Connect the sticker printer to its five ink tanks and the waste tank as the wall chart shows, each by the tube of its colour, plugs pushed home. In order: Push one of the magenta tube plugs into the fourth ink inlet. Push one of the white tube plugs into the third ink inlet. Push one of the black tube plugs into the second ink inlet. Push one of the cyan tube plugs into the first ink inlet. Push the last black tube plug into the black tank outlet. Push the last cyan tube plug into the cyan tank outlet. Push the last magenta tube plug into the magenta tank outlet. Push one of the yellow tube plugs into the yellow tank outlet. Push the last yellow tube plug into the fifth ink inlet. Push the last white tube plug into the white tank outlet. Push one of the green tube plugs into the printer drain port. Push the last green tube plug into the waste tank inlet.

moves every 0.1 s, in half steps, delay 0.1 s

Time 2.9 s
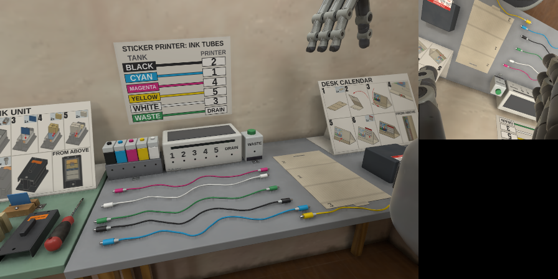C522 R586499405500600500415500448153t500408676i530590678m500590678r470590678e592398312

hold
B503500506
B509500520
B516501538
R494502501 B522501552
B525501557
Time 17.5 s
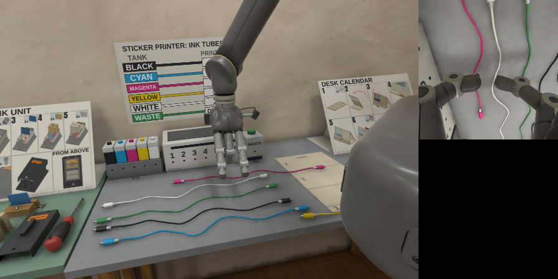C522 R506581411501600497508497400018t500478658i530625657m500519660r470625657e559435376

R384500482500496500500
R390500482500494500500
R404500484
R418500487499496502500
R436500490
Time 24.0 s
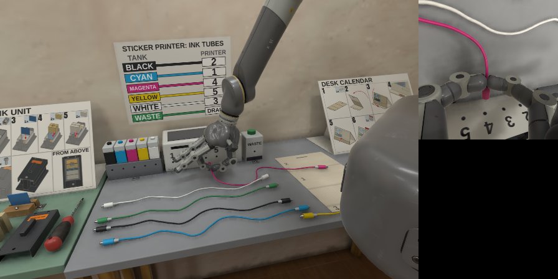C522 R495592417466594505408468476000t500486658i530614665m500507660r470614666e562444382

R491500522501502498500
R490500526
R493500521500502500500
hold
R499500502
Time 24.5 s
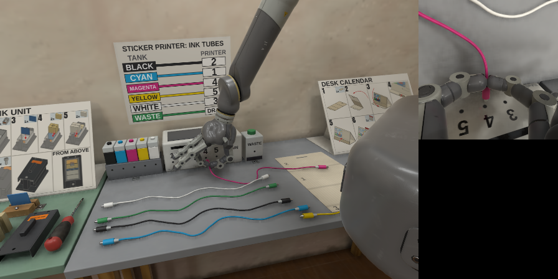C522 R493592423467594506408469478000t500486658i530612666m500507660r470614666e560446383

hold
hold
R501498503498500499500
R502494507492498498500
R501492509489496496500
R501492509486496498500
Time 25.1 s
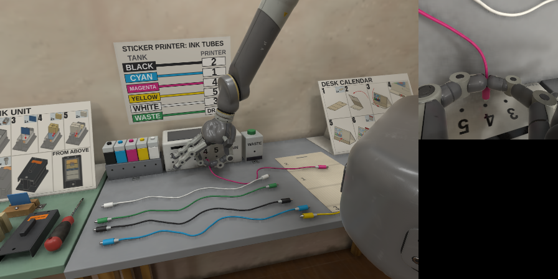C522 R493592424468595504407469478000t500486658i530612666m500507660r470614666e560447383

R501490509486496498500i500500501
R501492509489496496500
R499498508
R496504507
R498506508i500500499
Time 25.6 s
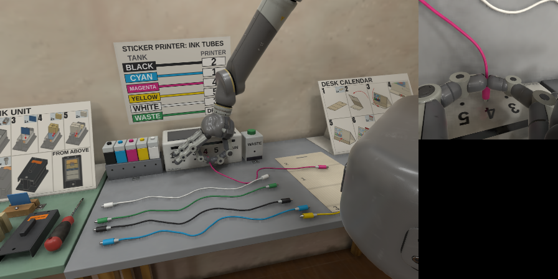C522 R494590426470595493407470478000t500486658i530613667m500507660r470614666e561450385

R498506508
R498502508t500504498i500500499
R497498510i500499501m500494497r500502498
R497496510506498502500t500504498i500497502m500493496
R497496510510496503500t500505497r500502498
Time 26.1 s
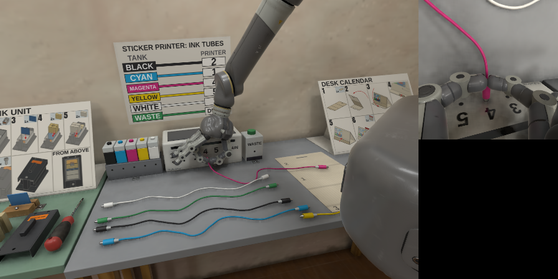C522 R493591427471595493407470478000t500486658i530612666m500508660r470614666e561452386

R497494510511494504500m500491495
R495492509511494504500t500506497
R494492511512496502500t500507496m500490494r500506496
R496494513510496501500m500489494
R495494515t500508495m500488493
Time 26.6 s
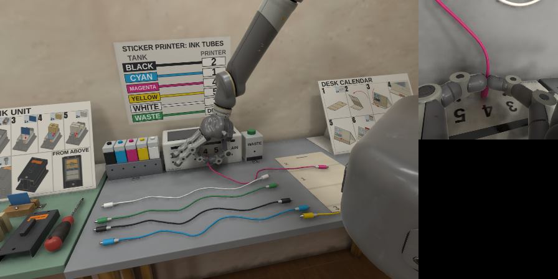C522 R492591428469595499409470471000t500486659i530609668m500507660r470610669e561450385

R496492518504498501500t500509495
R496492518i500499501m500487492r500502499
hold
R496494511t500511494i500498502m500485491
Rt500511493i500497502m500485490r500498501
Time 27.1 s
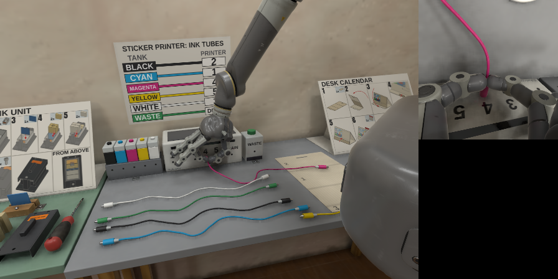C522 R492591429468595501410470470000t500486659i530609669m500507661r470615666e561450385

R496494511t500512493m500484490r500497502
Rt500512492i500497501m500483488r500495503
R497494510m500484489
R499498504502500501500t500506495i500506496m500492493r500502498
R502500501t500497498i500513491m500505498r500511492
Rt500492499i500515490m500512499r500514489
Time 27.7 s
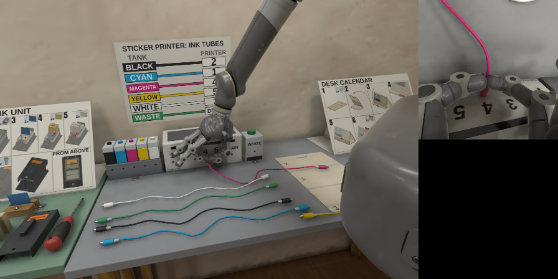C522 R492591429468595501410470470000t500486659i530608669m500507660r470612667e561450385

Rt500491499i500512491m500513500
R500498500t500491501i500508494
Rt500496500i500505496m500504501
Rt500499500r500501499
Rt500501500
R501488492501496498500
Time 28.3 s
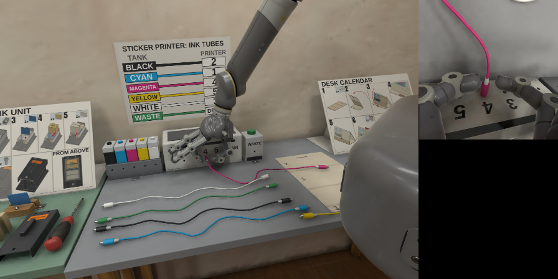C522 R492591429468595501410470470020t500477658i530624657m500520660r470624657e562450385

R504470480499490497500
R489460463499478496500
R464462449500464494500
R435470435501454492500
R417478425501448490500
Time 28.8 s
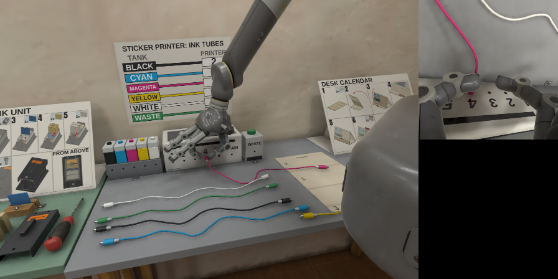C522 R489583421471596496415473455019t500478658i530624657m500520660r470624657e560444381

R406486418502446488500
R401492416504446489500
R395498421503444490500
R391500426505444491500
R387500433507442492500
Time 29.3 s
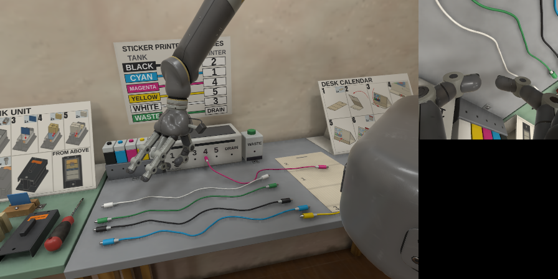C522 R464580399485598488447481417019t500478658i530624657m500520660r470624657e539444376

R385500440509440492500
R385500451510440495500
R391500461510442495500
R408500473509448497500
R428500481509456499500
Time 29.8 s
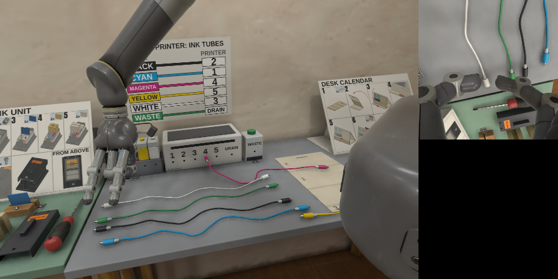C522 R434580384498600491500491400019t500478658i530624657m500520660r470624657e513455367

R453500489506466500500
R475500494506474500500
R488498498504484499500
hold
hold
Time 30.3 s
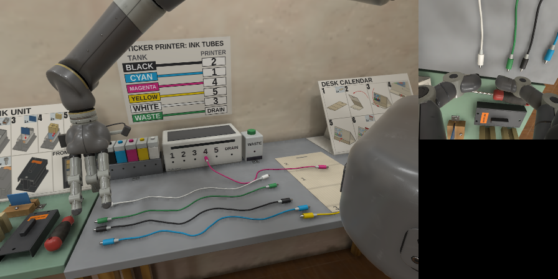C522 R422580381502600496530496405019t500478658i530624657m500520660r470624657e503462361

R509522505499502502500
R515544511499506502500
R522558517499508502500
R523556520501508503500
R517552512
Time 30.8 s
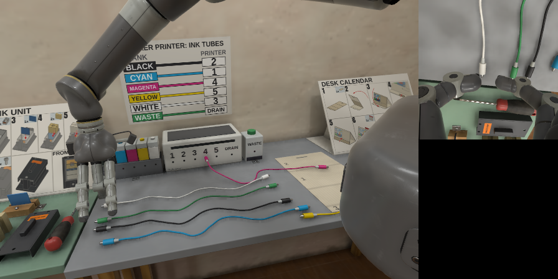C522 R425588383501600496527496404019t500478658i530624657m500520660r470624657e504465364

R507544504
R504536501500502500500
R502524501t500504500m500496500
R500512500t500505500m500495500
R500506500m500495500
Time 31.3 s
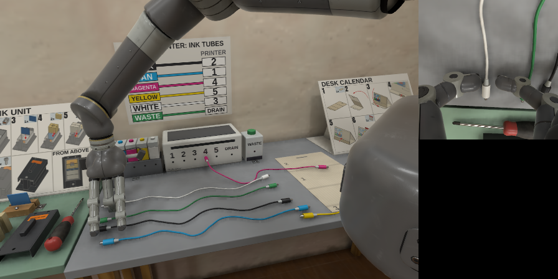C522 R427599385501600496524496403018t500478658i530624657m500520660r470624657e504472365

Rt500504500m500495500
R500500500t500503500m500495500
Rt500503500m500495500
Rt500504500m500495500
Rt500504500m500495500
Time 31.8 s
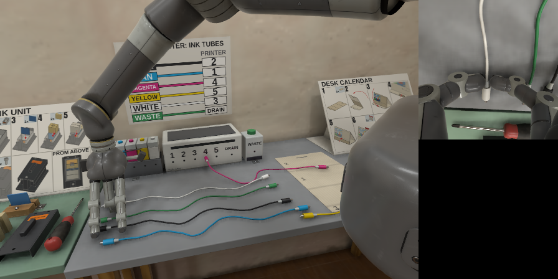C522 R427600385501600496524496403005t500484658i530624657m500512660r470624657e503472365

Rt500504500
R500498500t500503498i500498502m500494497r500498502
R500490500t500503498i500496504m500493496r500496503
R500480500t500503497i500495504r500496504
R506464500501508503500i500497502r500495504
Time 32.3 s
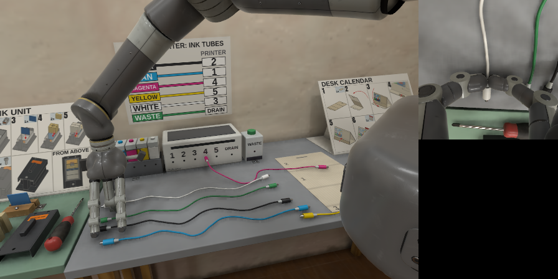C522 R427599385500600496524496403000t500486658i530623659m500509661r470623658e504472365

R515452500501520503500i500499501r500496504
R531446508501532503500i500498502r500496503
R548450513501542503500
R565458521503550503500i500499500e548432507
R578470525504554501500
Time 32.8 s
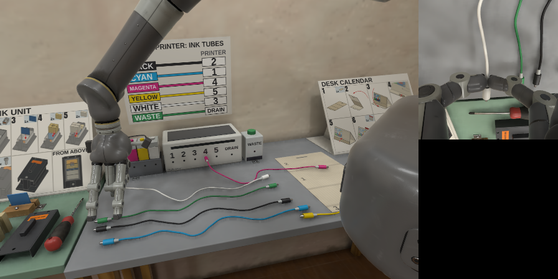C522 R433587386497600498501498400000t500486658i530619662m500509661r470617663e510457366

R587484530504558501500
R590494535506558502500i500499501
R593500538506558500500
R594500542506560500500
R590504546506560500500
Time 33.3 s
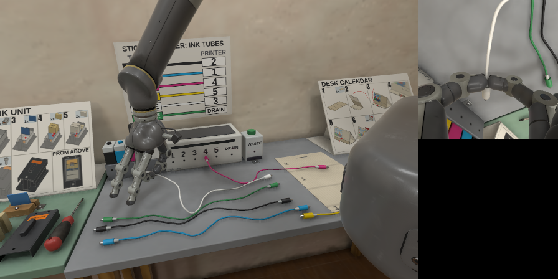C522 R457583395496600506449503414000t500486658i530618662m500509661r470617663e522441365

R585508548505558497500
R579514550506554495500
R568518551505552497500
R551524550505544497500
R535526547505536497500
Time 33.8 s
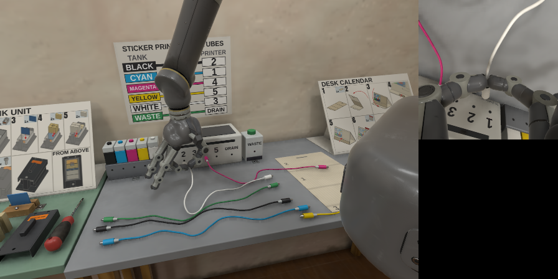C522 R479586409502599512411507454000t500486658i530617663m500509661r470617663e525438365

R517526539503528497500
R505522531503520497500
R503514518503510499500
R500504506
hold
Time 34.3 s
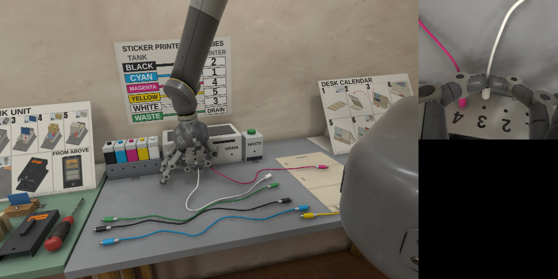C522 R484592419507599513403510477000t500486658i530617663m500509661r470617663e522445367

hold
hold
R499498504498500499500
R499496508
R499496510498500499500
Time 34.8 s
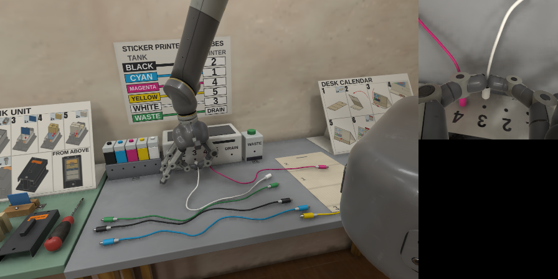C522 R484591420507599513403510477000t500486658i530617663m500509661r470617663e522445368

R497496510496500499500
R497496510
R496496511498500499500
R499496510496500499500
R499498510
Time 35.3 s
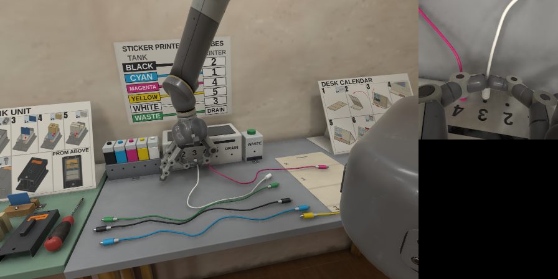C522 R483590423508599510403510477000t500486658i530617663m500509661r470617663e523447370

R499502510
R497504510
R499504508
R499504508
R499500510
